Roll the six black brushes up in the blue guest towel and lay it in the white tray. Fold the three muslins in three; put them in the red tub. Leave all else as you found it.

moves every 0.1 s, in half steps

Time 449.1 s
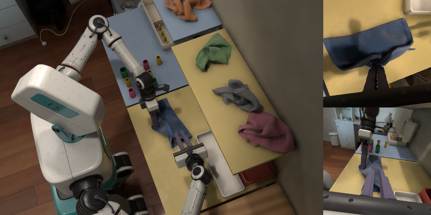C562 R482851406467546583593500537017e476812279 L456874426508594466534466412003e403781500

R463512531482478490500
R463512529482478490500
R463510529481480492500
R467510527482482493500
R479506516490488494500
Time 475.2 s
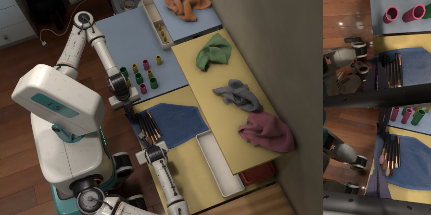C562 R448866395478586545590500543003e486798294 L429867434506599487590500543004e388781505

R515470507 L516470509
R519472508 L521472510
R522474511500502500500 L522474511500502500500
R522478511 L525478511
R524480512500502500500 L527482512500502500500
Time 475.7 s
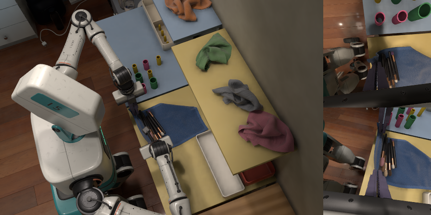C562 R454859398478586545591501542003e487794294 L435860437506599487591500542004e387778505

R527484512500504500500 L529484512
R528488511 L531486513500504500500
R529490512 L532490514
R530492515501502498500 L532492514
R530494515e502490513 L531494516501502498500
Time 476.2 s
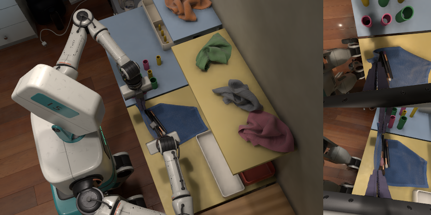C562 R461856401479586546591500541003e487792296 L443857441506599487592500540004e389776504

R527496512500502500500 L528496513
R516498506 L518498507
R504500501500502500500 L506500502
R500500500
hold
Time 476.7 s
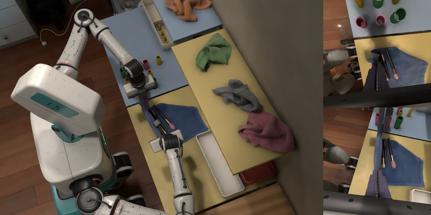C562 R464855402480586546592500540003e488791297 L446856442506599488592499540004e391776504

hold
hold
hold
hold
hold
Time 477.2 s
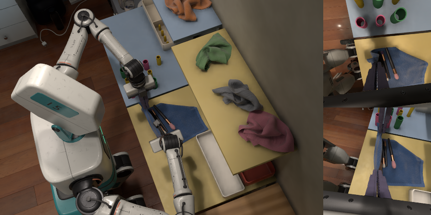C562 R464855402480586546592500540003e488791297 L446856442506599488592499540004e391776504

hold
hold
hold
hold
hold
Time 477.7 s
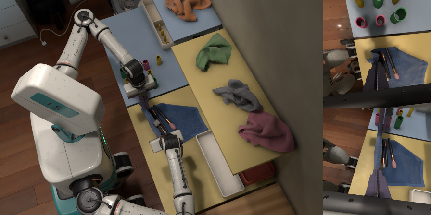C562 R464855402480586546592500540003e488791297 L446856442506599488592499540004e391776504

hold
hold
hold
hold
hold
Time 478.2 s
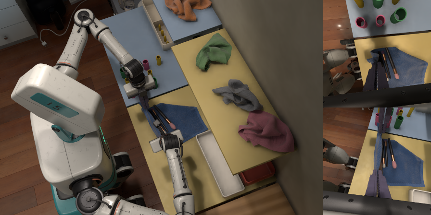C562 R464855402480586546592500540003e488791297 L446856442506599488592499540004e391776504

R512504505 L512504505
R523508509500500497500 L522508511501500498500
R528512513501500496500 L527512512501500496500
R527514512 L527514512
R525516511504502495500 L525516511501502496500
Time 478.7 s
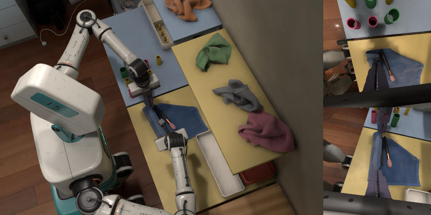C562 R470858405481586547591498540003e488793299 L452859445508599488592497540004e393777503

R525516511502502494500 L527516512504502495500e511498496
R525518511502502494500 L523518509504500493500
R522520511502500494500 L522520511504500493500
R521522510504500493500 L521522510504500493500
R519524508504500493500 L519524508504500493500
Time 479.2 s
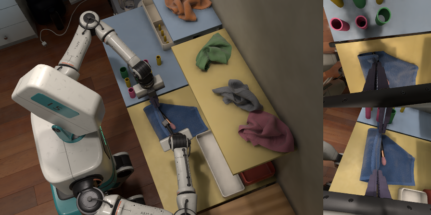C562 R476864408486586549591492540003e488796300 L458865448514599491592491539004e395778503

R516526506505502491500e499508502 L516526509504500493500
R513524506505502491500e499506502 L513526506502500491500
R507514504502500494500e500500503 L507516504502500494500
Re500500503
hold
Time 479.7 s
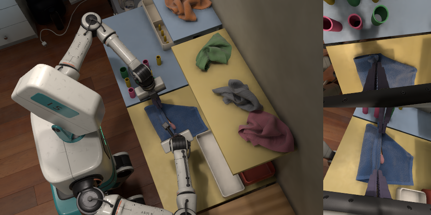C562 R478868409490585551591487540003e488797301 L461869449518598493591486539004e396780502

hold
hold
R503500500500500500528 L503500500500500500528
R504500501 L506498502
R506500502 L506498502
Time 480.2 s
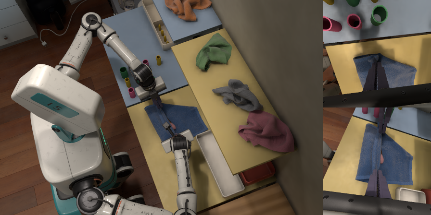C562 R479868409490585551591487540010e488797301 L461869449518598493591486539004e397780502

R506500502 L506500502
R506500502 L504500501
R506498502 L506498502
R509492505 L509492505
R513486506 L513486506
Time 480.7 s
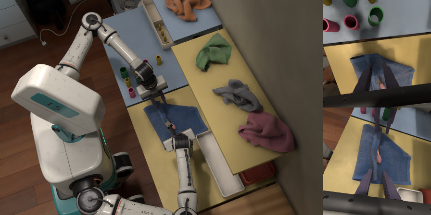C562 R481867410490586551591487540031e488797301 L463868450518598493591486539032e397780502

R515482507 L515482507
R515480507 L516482506498500499500
R518478507501500498500 L518478507498500496500
R516474506501500496500 L516472506495500493500
R517470504502500494500 L516468506494502492500
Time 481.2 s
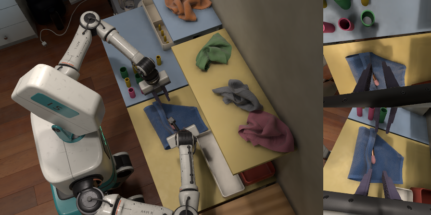C562 R485860412492585552591484539031e489794303 L468861452521597491591484539032e396778502

R516472506 L516472506494502492500
R510484503501500498500 L510484503
R504496501 L504494501498500499500
hold
R500500500
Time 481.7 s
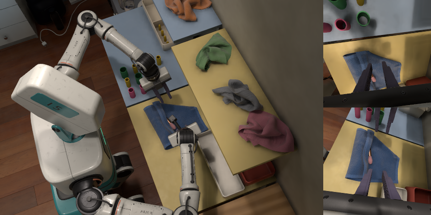C562 R487857412493585552590483539031e489793302 L470858452524596488590482539032e393778503

R496500499500500500468 L496502499500500500468
R481504492497500503500 L481504489502500504500
R466508487496500507500 L463508479502498510500
R460512485496500507500 L455514472502498513500e512492495
R460518485495500509500 L455520472502500513500
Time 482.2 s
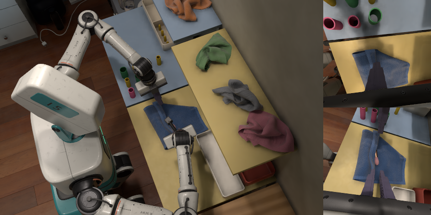C562 R480859410490586550591488540004e489794301 L462861448517598490591488539000e394777503

R464524490495500512500 L460524473501500514500
R468532494495500512500e500510506 L464530475498500514500
R474540496495500512500 L470538477497500513500
R484538500495500512500 L480536483495500509500
R513508506500500500500 L513506506497500497500
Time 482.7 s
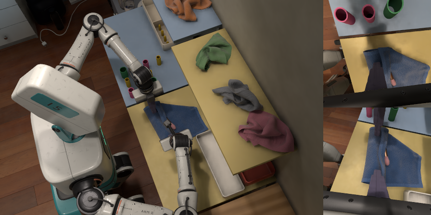C562 R474868409481586547592499540000e489798303 L454869442507599488592498539000e399780502

R541472514506500487500 L547472532499500486500
R555454515508500481500 L562456542500500479500
R552458513507500482500 L557458538500502479500e476486506
R526480506 L527480518
R496502499 L495504496501500498500
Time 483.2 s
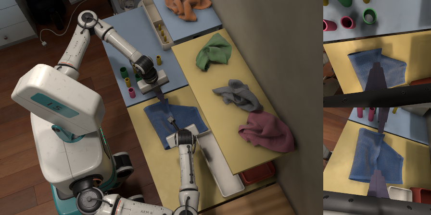C562 R484860412491585551591486539000e489794302 L466861450521597487591485539000e394778503

R481516494499500502500 L479516485502498504500
R481518494499500504500 L477518483500500506500
R483518496498500506500 L478518486499500504500
R483520496498500506500 L478518486500500506500
R481520497498500506500 L479520485499500507500
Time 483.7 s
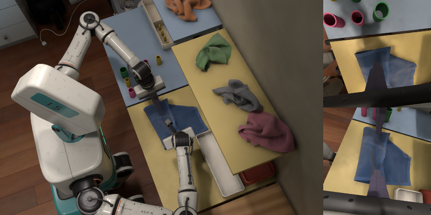C562 R480865410488586550591489540000e489796302 L460865446517598488591489539000e395779503

R484522497496500507500 L480522483499500510500
R484524497495500509500 L480522486499500510500
R487524497495500512500 L485522490500500513500
R499520502497500510500e501506511 L495518496498500512500
R510516506498500506500 L510514503499500507500
